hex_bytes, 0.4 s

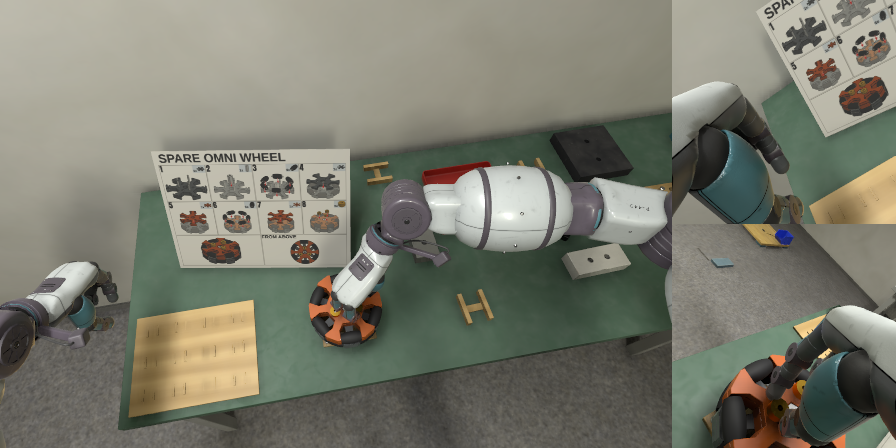R 17 801 280, -3 100 -2, -77 -4 -63, 0, tips 9 46 153, 35 71 155, 9 55 88. L -438 698 243, 0 100 0, 13 0 -99, 14, tips 21 -34 153, 23 -82 155, 8 -54 93. Base. Camera 1687, -3 86 51, 100 3 0

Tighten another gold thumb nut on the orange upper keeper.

800800800800800800FFF84C7E37EF7B381F7FA800800800800800800800800800E23800800800800800800800800800800800800
